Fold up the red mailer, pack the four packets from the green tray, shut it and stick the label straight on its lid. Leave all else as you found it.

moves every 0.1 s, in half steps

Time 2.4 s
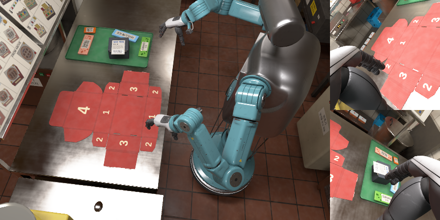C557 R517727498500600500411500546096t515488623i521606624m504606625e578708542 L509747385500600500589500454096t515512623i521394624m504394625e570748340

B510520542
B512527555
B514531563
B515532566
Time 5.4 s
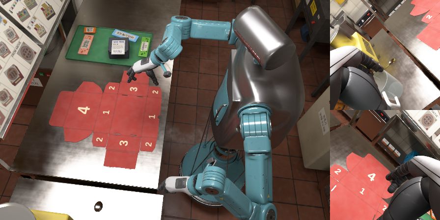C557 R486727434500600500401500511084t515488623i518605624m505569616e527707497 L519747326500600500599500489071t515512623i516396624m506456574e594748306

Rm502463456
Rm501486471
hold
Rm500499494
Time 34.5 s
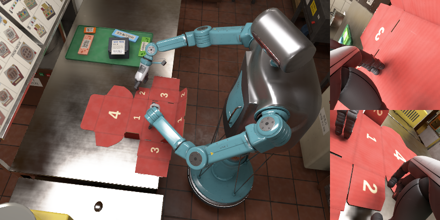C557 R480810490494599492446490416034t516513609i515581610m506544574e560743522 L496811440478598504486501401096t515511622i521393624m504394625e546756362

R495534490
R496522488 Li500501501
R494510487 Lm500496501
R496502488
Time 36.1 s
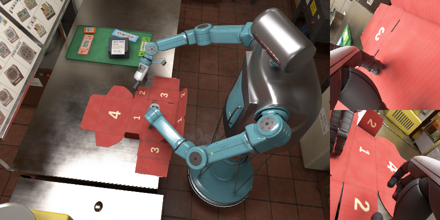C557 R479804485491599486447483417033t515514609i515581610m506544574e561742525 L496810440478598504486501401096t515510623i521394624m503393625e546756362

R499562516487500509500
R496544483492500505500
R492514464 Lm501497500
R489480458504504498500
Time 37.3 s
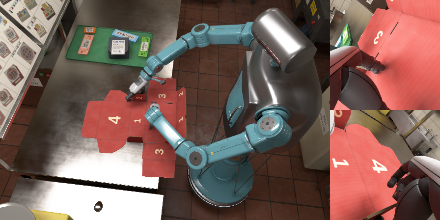C557 R473802463486599492419484444036t509511609i515581610m506545573e556739519 L496811440479598503486500401096t517511623i520395624m504391625e546756362

R488562464494536501500 Li502495498m501502501
R491560477494522498500t515507499m500498503
Rt518508499m500496503 Li502498499m502501501
Rt509504499m500499500 Lm502501501
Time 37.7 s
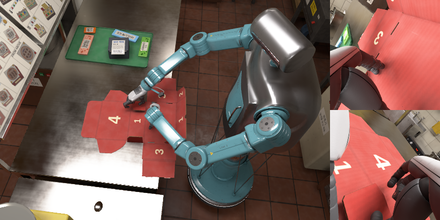C557 R471810457485599494411484458031t518516608i515581610m506544575e556745512 L496811441479598503487500401096t517512622i521393624m504392625e546756362

Rt507501500 Lt497495501i501498499
R499502502499502502500t503500500 Lm502502501
Rt500498501
Rt499497501 Li501498499
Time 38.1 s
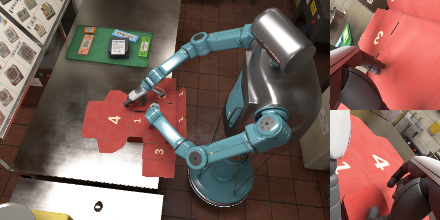C557 R472810458484598493410482459030t524517608i515581610m506543574e557746512 L496811441479598503487500401096t516511622i522394624m504392625e546756362

R496504502t498497501 Lt497495501m502503502
Rt498496501
Rt497497501
Rt496497501 Li500498499
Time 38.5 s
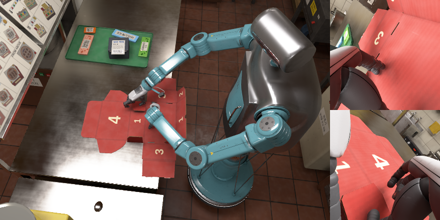C557 R472810458484598493410482459033t521514609i515581610m506543574e557746512 L496811441479598504487501401096t515511623i522394624m504393625e546756362

Rt494498500 Lm501502501
R500480507501490498500t494498500
R504442519501474498500t495499500
R506412532501466498500t497500500
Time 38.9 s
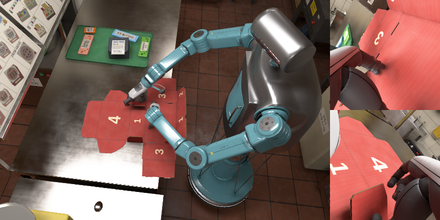C557 R472804459485599492414483452035t515512609i515581610m506543574e556742517 L496811441479598504486501401096t514511623i521395624m504393625e546756362

R509402541503464495500t500501500 Li500497499m501503502
R508420536502470494500
R503460518500484496500 Lt500496501
R500492504
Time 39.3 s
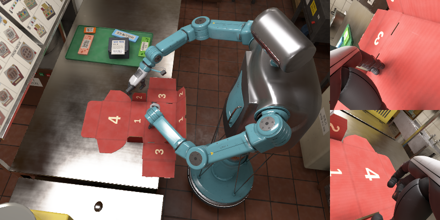C557 R474789466489599491425486436034t515513609i515581610m506543574e556731525 L496811441478598504486501401096t514511623i521393624m504393625e546756362

hold
R497502501 Li500500499
Lt501496500i500501500
Li500501500
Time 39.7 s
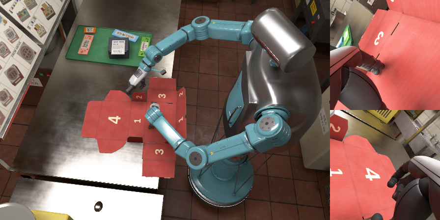C557 R475788466489599491425486436034t515513609i515581610m506543574e556731525 L496811441478598504486501401096t514511623i521394624m504393625e546756362

Lt501496501m502503501
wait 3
Lt502496501m501502501
hold
Lt502496501i500497498
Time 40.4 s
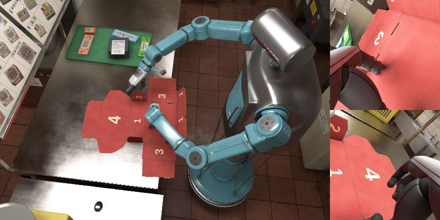C557 R474789466489599491425486436034t515513609i515581610m506543574e556731525 L496811441478598504486501401096t515511623i521395624m504394625e546756363

Li500497498
Li500496498
hold
Lt503496501i501495497
hold
Li501495497
Li500495497m501502501
Li500495497
Li500494497
hold
Lt503497501i501494497
Lm501503502
Li501495497
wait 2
Li500497499
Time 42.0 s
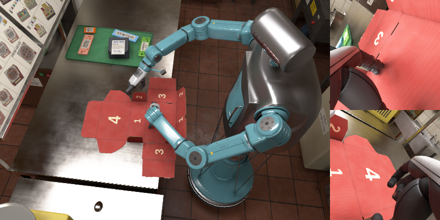C557 R474789466489599491425486436034t515513609i515581610m506543574e556731525 L496810441478598504486501401096t515510623i522391623m504394625e546756363

Lt504496501i500501501
Li500503501
hold
Lt504497501
hold
Li500502501
hold
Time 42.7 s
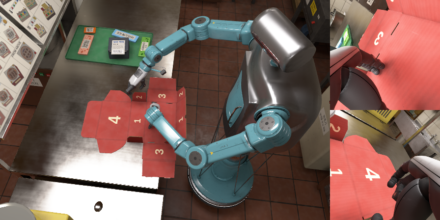C557 R474789466489599491425486436034t515513609i515581610m506543574e556731525 L496810441478598504486501401096t515511623i521393624m504394625e546756363

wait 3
Lt504497500
hold
Li499502501
Lt504497501
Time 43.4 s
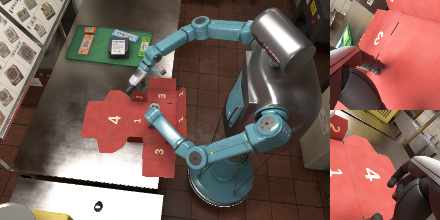C557 R474789466489599491425486436034t515513609i515581610m506543574e556731525 L496810441478598504485501401096t515511622i521394624m504394625e546756363

hold
hold
Lm500502501
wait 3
Li501502501
hold
hold
Li501501500
hold
hold
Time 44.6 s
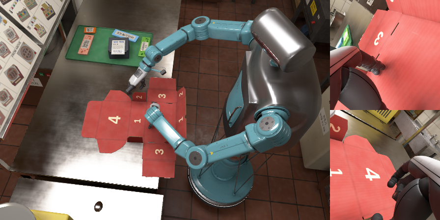C557 R474789466489599491425486436034t515513609i515581610m506543574e556731525 L496810441478598504485501401096t515511623i521396625m504394625e546756363

Lm501501501
hold
Li501499500
hold
Li500498500
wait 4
Rt501499502i500502503m500500502
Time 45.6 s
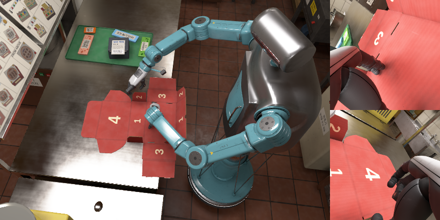C557 R474789466489599491425486436034t515513609i515581610m506543574e556731525 L496810441478598504486501401096t515510623i521395624m504394625e546756363

Rt502494509i500509511m499501517
Rt501486514i503518514m498519539
Rt500479511i505520510m498552547
Rt499481505i506515503m499556534 Lm500501501
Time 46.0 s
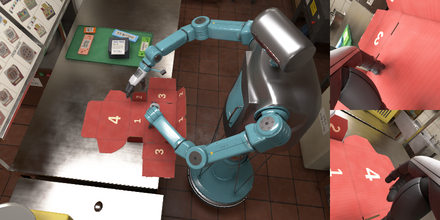C557 R474789466489599491425486436075t516496623i519602624m504572620e556731525 L496810441478598504486501401096t515510623i521395624m504394625e546756363

Rt500489501m500544514
Rt500496500m500522501 Li501499500
Rt500498500m500510499
hold
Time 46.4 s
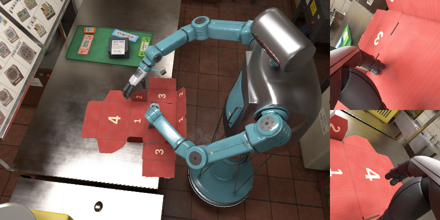C557 R474789466489599491425486436096t516488623i521606624m504605626e556731525 L496810441478598504485501401096t515510623i521394624m504394625e546756363

hold
R532488509500504500500t500501500i500496501m500498500 Lt504497500
R567474514499508502500t499507501i500488501m500493500
R583466519498510503500t500512501i500483501m500488500
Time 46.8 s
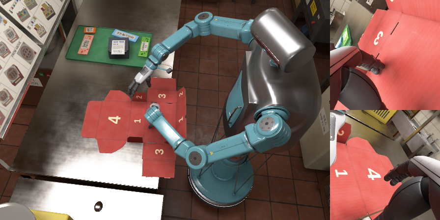C557 R484785468488599491422485439094t515490623i521598625m504602625e560730532 L496810441478598504485500401096t516510622i521393624m504393625e546756363

R584470518497510501500t500514501i500486501m500488500 Lm500502501
R582472517497510501500i500494500m500488500e553488558 Li500501500
R585478516497510501500i500494500m500489500
R591494518498510499500t499503498i500496500m500495500
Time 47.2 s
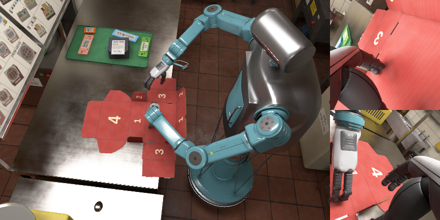C557 R502779471485598491418482445068t516503625i521586625m504587625e572728545 L496811441478598504485500401096t516510622i521393624m504393625e546756363

R596510516498510499500m500495500
R601522517500510500500t500505500m500498500 Li500502501
R602526518501512498500t500502500i500498500m500499500 Lm500503502
R604530519499512497500t501509500i500494500m500497500
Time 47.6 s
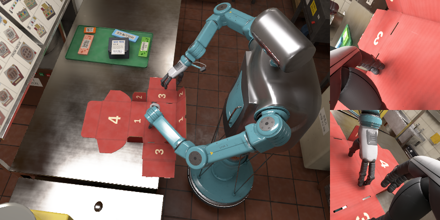C557 R524783475484598492414482452062t515507624i521584625m504585625e587731553 L496811441478598504485501401096t516510622i521394624m504393625e546756363

R598538517498512499500t500501500i500499500m500499500
R570562514498514503500t500501500i500502500 Li501502500
R532584509498516506500m500501500e532538494 Li501503500
R488584507498514503500
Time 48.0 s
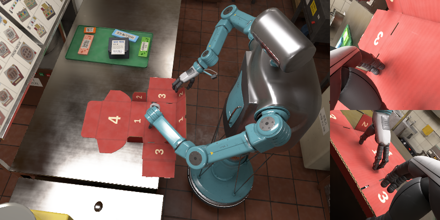C557 R536797478481598492410479462060t515509624i521584625m504584625e599736555 L496810441478598504485501401096t516510622i521394624m504393625e546756362

R455566504500506500500 Li500504501
R437530495502478497500 Li500506502
R433496483503450495500 Li500508503m501503501
R446480477503436495500 Li500510503
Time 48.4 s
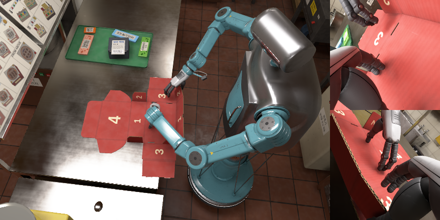C557 R524802476485598490419482443061t515509624i521584625m504584625e591737552 L496810441478598504485501401096t516510622i521395624m504394626e546756363

R463480472502434497500 Li500512503
R477484476500448500500t500501500e428426487 Li500512503
R486488484498464499500e443436485 Lt503497501i500513503
R493494488498474499500t500502500e452446482 Li500514503m501501500
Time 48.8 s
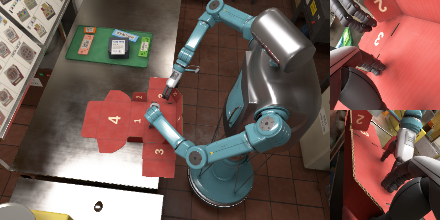C557 R521799471490598486443483420061t515508624i521584625m504584625e576723550 L496810441479598504485501401096t516510622i521397625m504395626e546756363

R496496488498476499500e455448478
R493496488501478498500t499503500e459452479 Lm501500500
R489496491503480499500e473480483
R492496486503472499500t499503500e494518491 Li500513503m501499500
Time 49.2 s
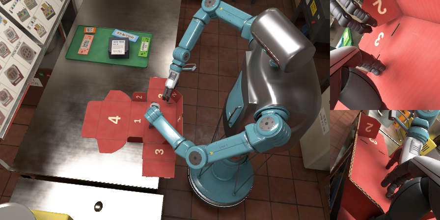C557 R519798469492599485457483411061t516509624i521584625m504584625e568715545 L496810441479598504485501401096t516510622i521397625m504395626e546756363

R498494470500452500500t499503500e495550485
R504490453498436499500 Lm500498500
R509492437501436498500
R514498430506450499500t500503500
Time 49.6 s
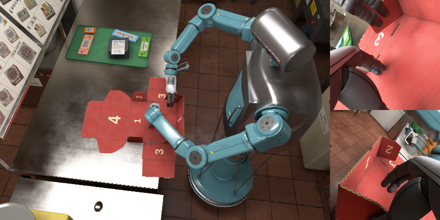C557 R521796458499599484497484401060t514509624i521584625m504584625e564724539 L496810441479598504485501401096t516510622i521397625m504395626e546756363

R518510426510480499500 Lm500498499
R525520431510508499500e459476457
R531528444507524500500
R531526463502528501500
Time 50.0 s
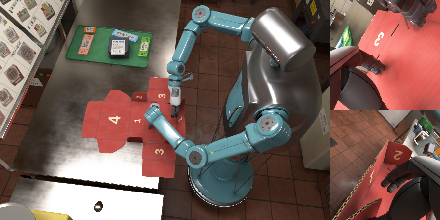C557 R527800445499600491491491401059t514510624i521584625m504584625e555720530 L496810441479598504485501401096t516510622i521397625m504393625e546756363

R519516481t501502500 Lm500501500
hold
hold
Rt502501500
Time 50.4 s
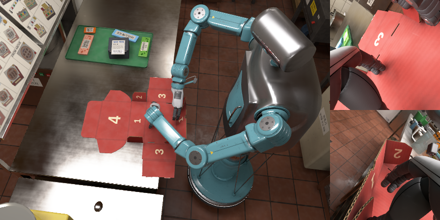C557 R529801444498599490487490401058t514511624i521584625m504584625e553717528 L496810441479598504485501401096t516510622i521397625m504394625e546756363

Rt502500500
R494498501t501503500i500498500m500498500
R473478509500494500500t501508500i500492500m500492500
R448452522500486500500t500506500i500492500m500492500
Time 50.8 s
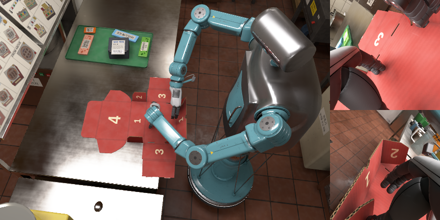C557 R525798445498600490490490401051t515514624i521580625m504580625e554717529 L496810441479598504485501401096t516510622i521397625m504394625e546756363

R441434541501484498500t500508500i500495500m500498500
R446426555501488498500t501519496i500489498m500495498
R437440562503496507500t502531492i499481496m500490497e512476522
R421462561505502515500t503531490i499479495m500487497e508480514 Li501513503
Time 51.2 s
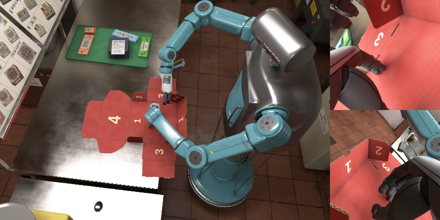C557 R513785457496600492497491400016t516537620i521564623m504572623e557716534 L496810441479598504485501401096t516510622i521397625m504394625e546756363

R403488555505504522500t499490503i500504502m500500502e498498499
R390506551505504529500m500503502e489512484
R383514546506504532500i501513503e487522475
R387514544506504532500e485526471
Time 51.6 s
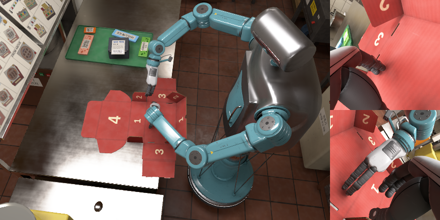C557 R489785467476597495495494400033t515523624i521572625m504572625e556717531 L496810441479598504485501401096t516510622i521397625m504394625e546756363

R424512530505502522500e490518479
hold
R493502500
hold
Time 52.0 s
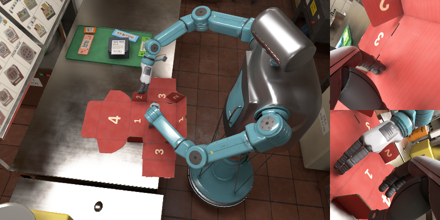C557 R482785470469595497495495400035t515522625i521572625m504572625e554720528 L496810441479598504485501401096t516510622i521397625m504394625e546756363

hold
hold
hold
R498502499
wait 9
R486536503
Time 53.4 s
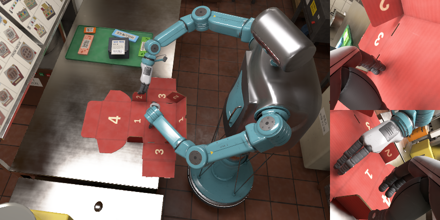C557 R483786470469595497495495400035t515522625i521572625m504572625e554720528 L496810441479598504485501401096t516510622i521397625m504394625e546756363

R476568504
R474578500
R475568498
R477564495
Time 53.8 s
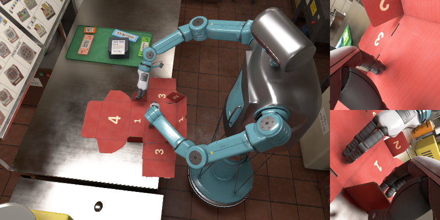C557 R478799470469595497496495400035t515522625i521572625m504572625e552730520 L496810441479598504485501401096t516510622i521397625m504394625e546756363

R477560495
R486538496
R494516498
hold
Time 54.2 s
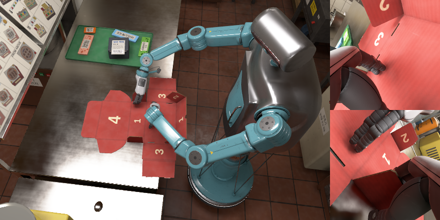C557 R475808469469595497496495400035t515522625i521572625m504572625e551736511 L496810441479598504485501401096t516510622i521397625m504394625e546756363

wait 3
Rt500503499
Rt500507499i500496500m500496500
Rt500507500
Rt500504500i500496500m500496500 Li501513502
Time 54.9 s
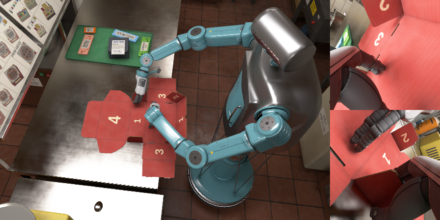C557 R475808469469595497495495400026t515528624i521569625m504569625e551736511 L496810441479598504486501401096t516510622i521397625m504394625e546756363

Rt500503500i500496500m500496500
Rt500504500i500496500m500496500
Ri500496500m500496500 Li501513503
Rt500503500i500496500m500496500 Li501514503
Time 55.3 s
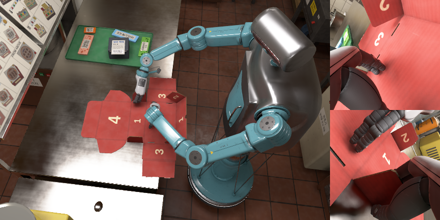C557 R475807469469595497495495400018t515531624i521565625m504565625e551736511 L496810441479598504486501401096t516510622i521397625m504394625e546756363

Rt500504500i500496500m500496500
Ri500496500m500496500 Li501513503
Rt500504500i500496500m500496500
Rt500504500i500495500m500496500
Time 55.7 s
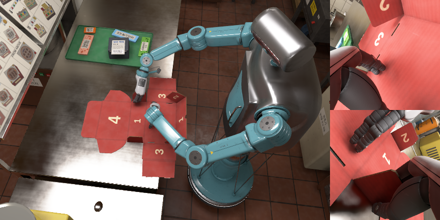C557 R475807469469595497495495400010t515535624i521560625m504560625e551736511 L496810441479598504486501401096t516510622i521397625m504394625e546756363

Rt500504500i500495500m500496500
Rt500504500i500495500m500496500
Rt500504500i500495500m500496500
Rt500504500i500495500m500496500
